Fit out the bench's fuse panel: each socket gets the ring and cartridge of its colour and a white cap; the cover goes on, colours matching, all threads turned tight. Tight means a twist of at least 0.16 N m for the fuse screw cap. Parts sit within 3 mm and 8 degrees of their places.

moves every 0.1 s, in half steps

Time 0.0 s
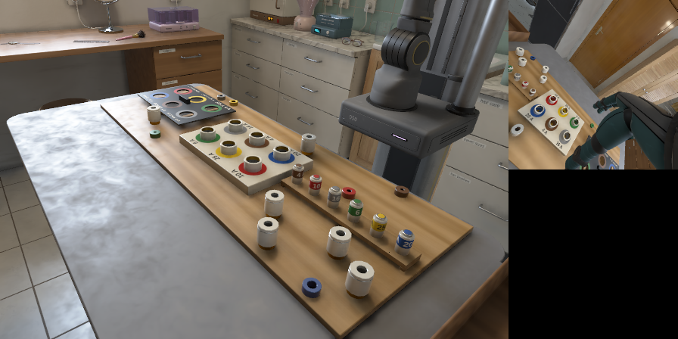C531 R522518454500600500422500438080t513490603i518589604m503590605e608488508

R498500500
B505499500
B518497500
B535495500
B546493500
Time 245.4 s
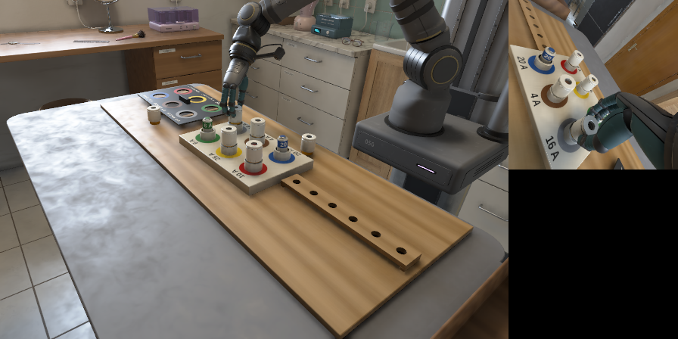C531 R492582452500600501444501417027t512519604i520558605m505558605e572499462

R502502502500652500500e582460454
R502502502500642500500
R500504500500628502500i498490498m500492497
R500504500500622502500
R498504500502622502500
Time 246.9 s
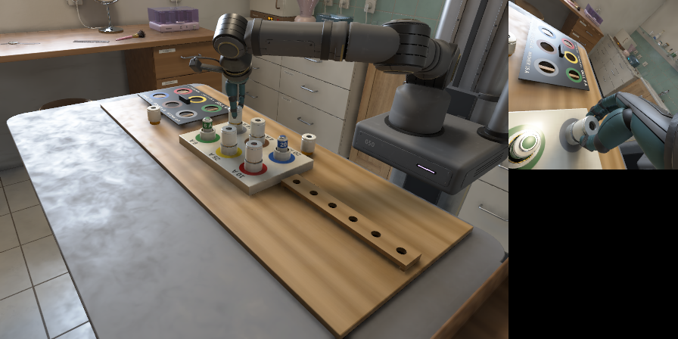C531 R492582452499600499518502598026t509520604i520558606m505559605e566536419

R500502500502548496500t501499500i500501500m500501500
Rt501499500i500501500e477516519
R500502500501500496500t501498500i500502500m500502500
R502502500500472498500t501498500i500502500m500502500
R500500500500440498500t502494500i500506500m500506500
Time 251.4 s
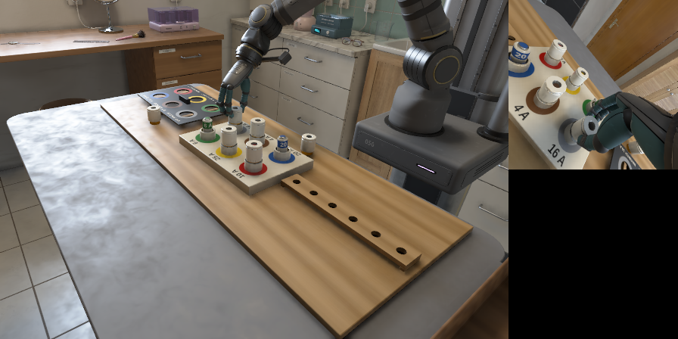C531 R492583451501600501422501437026t512518605i520557606m505557605e575497461

R502500502500636500500
R502502502500624500500
R500504502500616500500e535516382
R500504502502614500500
R498500500504614502500
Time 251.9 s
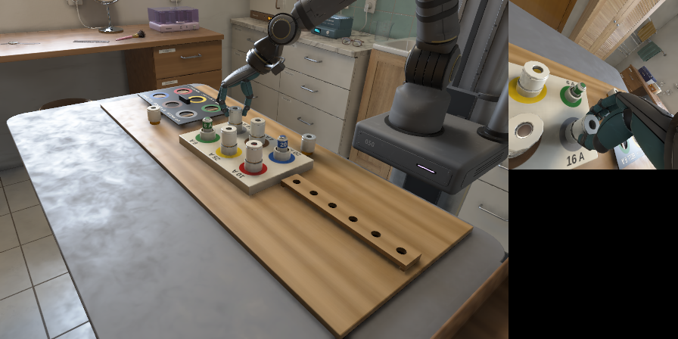C531 R492583452502600498401502514026t513520604i520559606m505558605e584496445

R498498500504608502500
R498496498506598503500
R498498498504590502500
R498498500504586501500
R498500500504586499500
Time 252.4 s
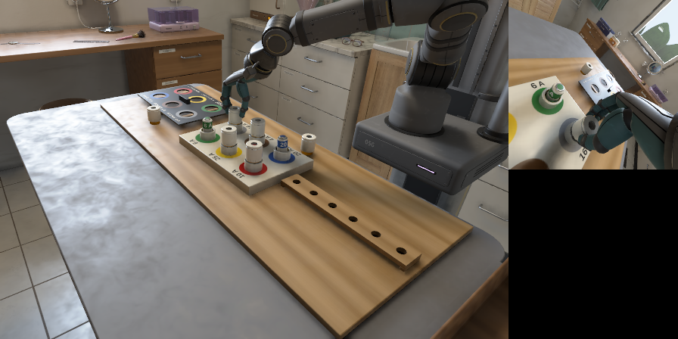C531 R492583452500600499429501570026t512519604i520558606m505558605e586514418

R498500500502586498500t502517496
R498500500502586498500t503519495m500490497e455586472
R500500502502586500500t505520495
R502500502502586500500t507520495
R502500502500584500500
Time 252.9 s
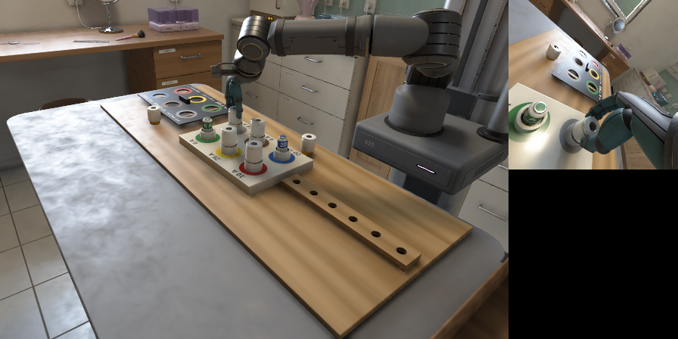C531 R492583452500600500477500597026t507519604i521556606m506559606e579530412

R504500501500570500500t510520495m499489496
R504500501500554498500
R504500501500540498500
R502500500498534498500t512520495
R500498500500490500500
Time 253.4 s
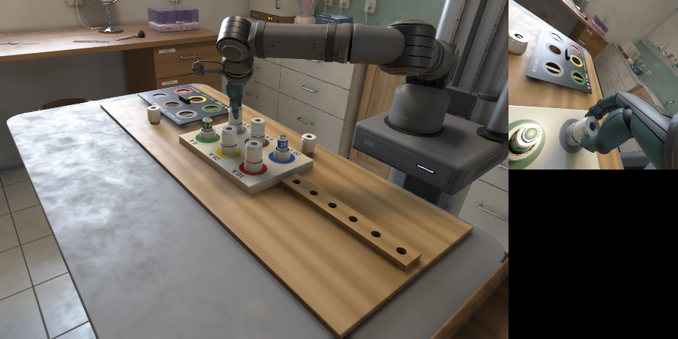C531 R492583452500600501510499600025t507519604i521556606m506559606e570535416

Rt513520494
R502498500
hold
Rt512520494m499489496
Rt506510498i498494498m499494498
Rt499500500i500499500m501500500
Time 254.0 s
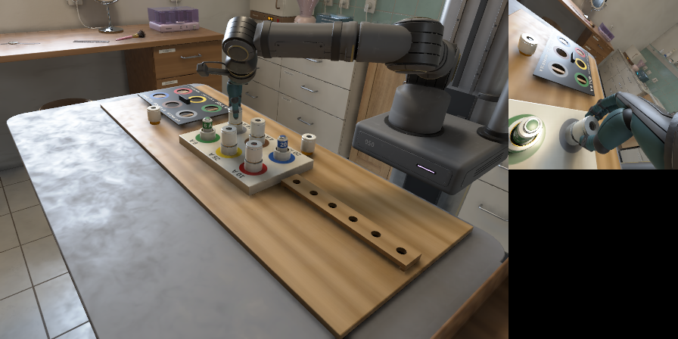C531 R492583452500600501499499600026t510519604i521557606m505559606e573534414

R500498502498502500500t499499500i500501500m500501500
Rt500499500i500502500m500502500
Rt501499500i500502500m500502500
Rt501498500i500503500m500503500
Rt502493500i499510500m500507500
Rt503494500i499508499m500505499
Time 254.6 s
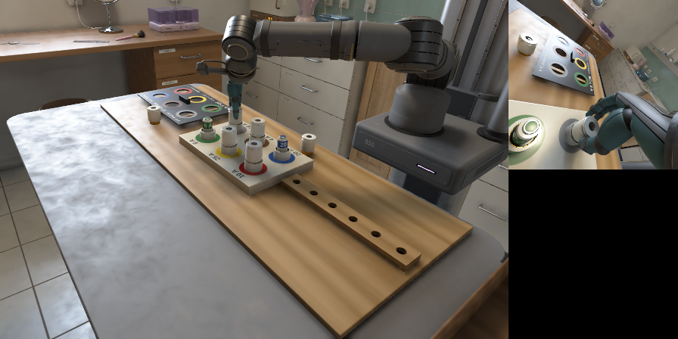C531 R492582452500600500500500600035t509515604i522562606m506564606e572533415

Rt503497500
hold
Ri499500500
hold
hold
R500500500
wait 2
R500478500
R500456500
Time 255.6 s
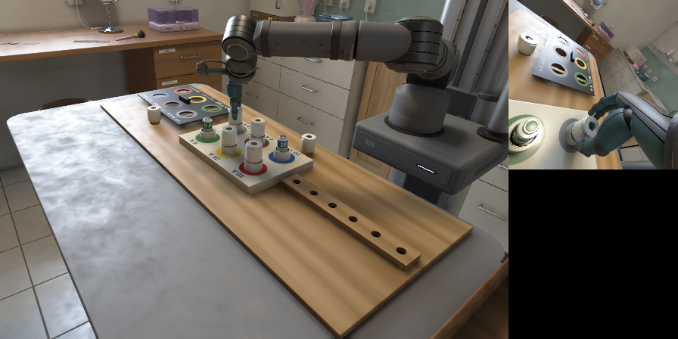C531 R492582452500600500500500600042t512512604i520567605m506567605e572533415

R500438500
R500434500
R500450500
R500468502
hold
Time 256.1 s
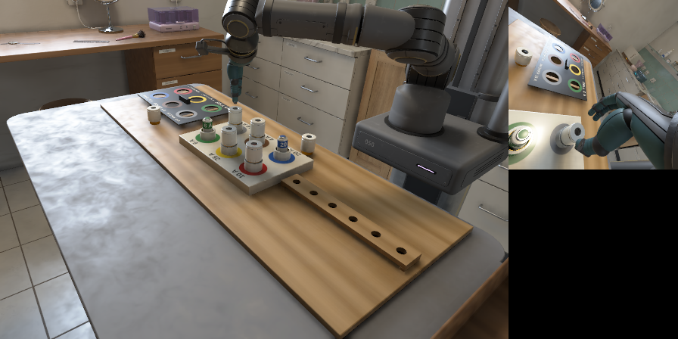C531 R492572452500600500500500600042t512512604i520567605m506567605e573529416

hold
hold
hold
B500499500
B499493500
B498482500
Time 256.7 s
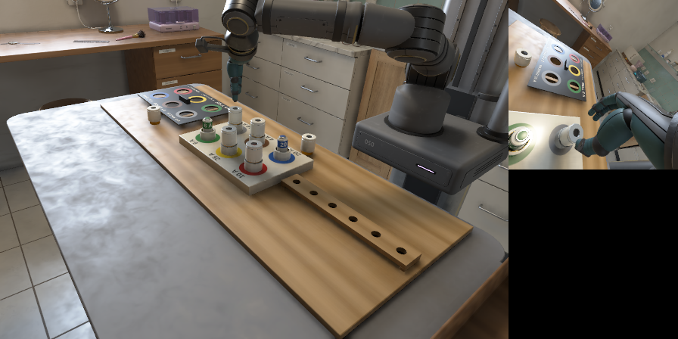C531 R492571452500600500500500600042t512512604i520567605m506567605e572529417

B496467500
B494454500
B493444500
B492438500
B492434499
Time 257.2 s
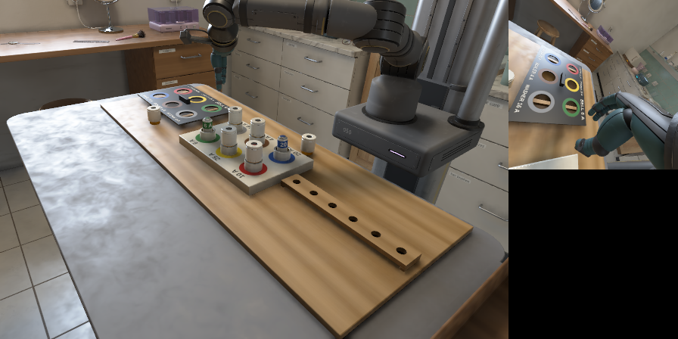C531 R480571472500600500500500600042t512512604i520567605m506567605e560529437

B492434499
B493437500
B493443500
R500500498 B494452500
B495463500
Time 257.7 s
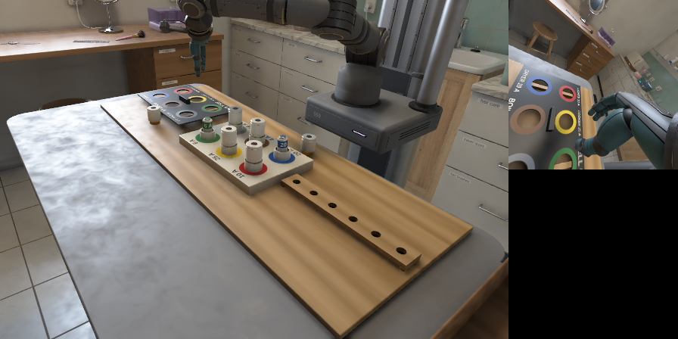C531 R464571499500600500500500600042t512512604i520567605m506567605e544529463

B497476500
hold
hold
hold
hold
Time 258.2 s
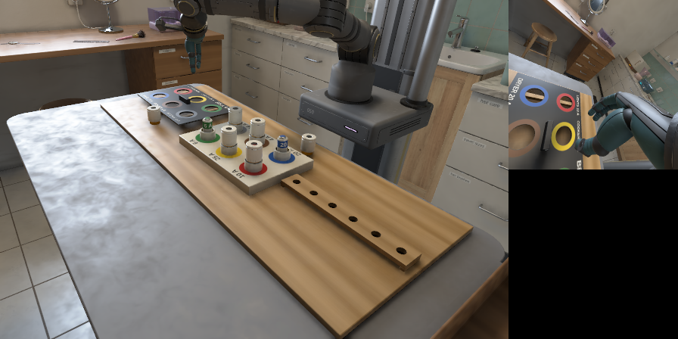C531 R461571503500600500500500600042t512512604i520567605m506567605e541529469

hold
R495494495500488500500t500499500i500501500m500501500
R490490485500472500500
R478490467500446500500
R470496452500424500500
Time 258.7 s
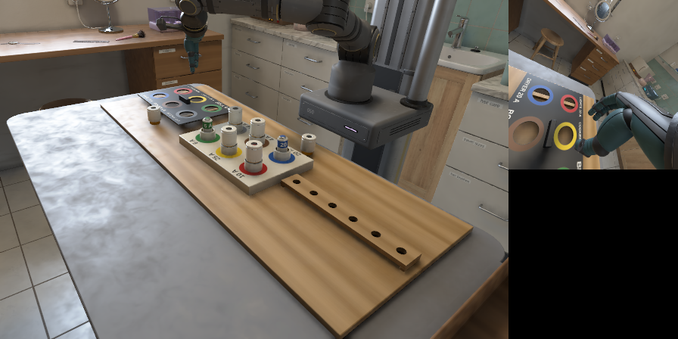C531 R460571502500600500493500600043t512511604i520567605m506567605e543527468

R461502439500406500500
R456508432500398500500
R455512428500392500500
R453512427500392502500
R453512427500392502500e508450531
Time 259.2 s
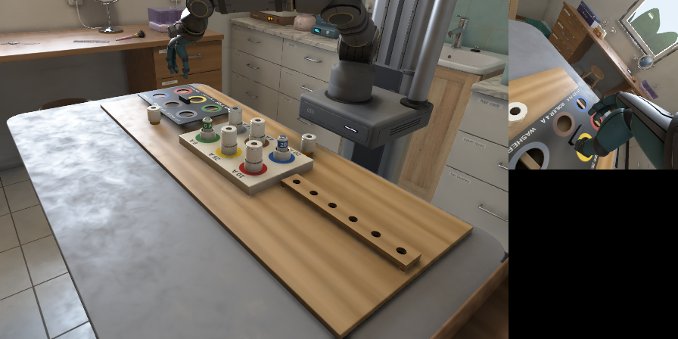C531 R451572489501600500430501572044t512511604i520568605m506568605e549520468

R453512427500392502500e492450543
R453514427500392502500e477452557
R453516429498392502500e461456572
R455518430498392502500e448466578
R458520436498398502500
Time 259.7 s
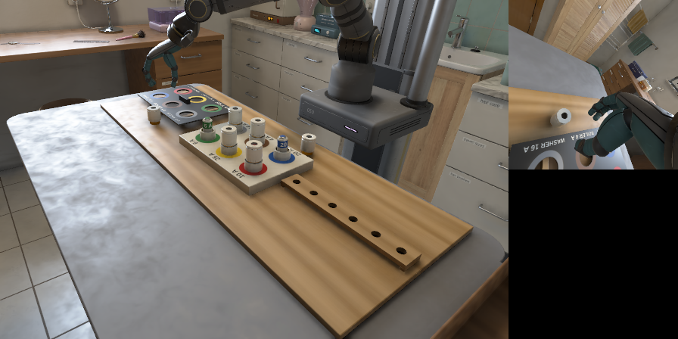C531 R443576476501600501400501509044t512511604i520568605m506568605e545512479

R466522451498416504500
R476526469498438504500
R488520484498464502500
hold
hold
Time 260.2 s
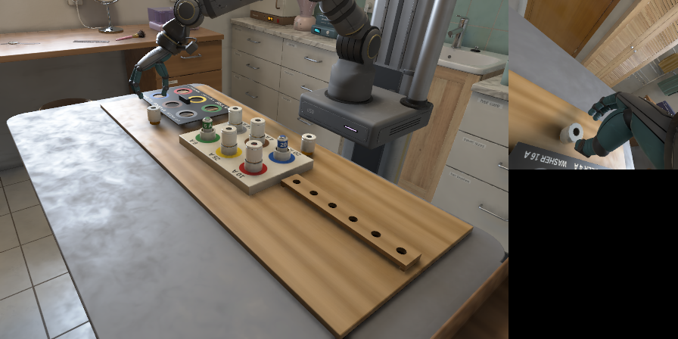C531 R438580469500600501405500468044t512511604i520568605m506568605e537511488

R500502500498498500500
hold
hold
hold
R498510500t501501500
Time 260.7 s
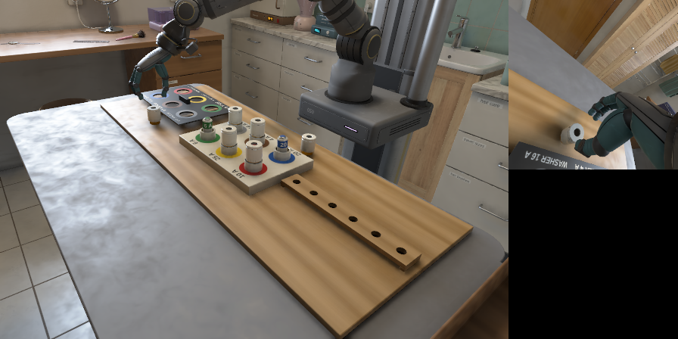C531 R438580469500600500405500468044t512511604i520568605m506568605e537511488

R498520502i500499500m500499500
R498536502
R500544502
R500546502
R500544502t500503500i500498500m500498500
